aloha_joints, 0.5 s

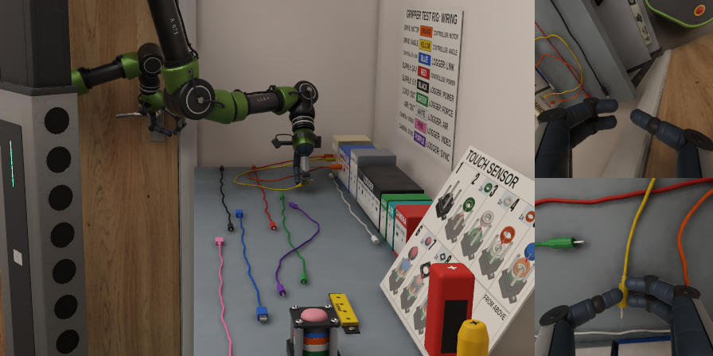R joints 8 9 83 -37 -110 -68, 478 -335 20, 1 0 -100, 60 80 0, 2, tips 0 -10 127, 12 10 133, -12 9 131. L joints -35 -20 128 -23 -110 -36, 357 79 111, 42 -29 -86, -25 88 -41, 15, tips 0 16 130, 12 -15 131, -12 -15 131. Torso joints 750. Base. Camera -955 -1773 527, 65 72 -23, 74 -67 1
[-0.610, -0.353, 2.228, -0.407, -1.918, -0.636, 0.12, 0.000, 0.016, 0.130, 0.012, -0.015, 0.131, -0.012, -0.015, 0.131, 0.131, 0.163, 1.450, -0.637, -1.921, -1.184, 0.02, 0.000, -0.010, 0.127, 0.012, 0.010, 0.133, -0.012, 0.009, 0.131, 0.750, 0.000, 0.000, 0.000]

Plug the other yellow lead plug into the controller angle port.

[-0.610, -0.353, 2.229, -0.407, -1.918, -0.638, 0.12, 0.000, 0.017, 0.130, 0.012, -0.015, 0.131, -0.012, -0.015, 0.131, 0.130, 0.168, 1.399, -0.630, -1.886, -1.159, 0.00, 0.000, -0.002, 0.122, 0.012, 0.004, 0.129, -0.012, 0.000, 0.126, 0.750, 0.000, 0.000, 0.000]
